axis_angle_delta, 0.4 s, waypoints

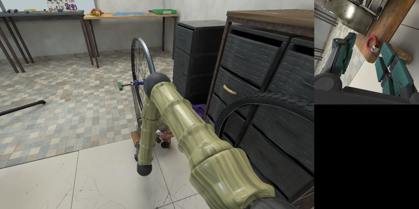R 752 -320 192, 88 -35 -34, -40 -13 -91, 48. Base. Head -33 36. Camera 124 -48 1040, 68 -44 -59, -54 -84 0

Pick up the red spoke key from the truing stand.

position: -2.6 -3.0 0.1; rotation: 0.36 -0.90 0.23 26.0
base: 0.0 0.0 0.0
head: 0.1 0.1
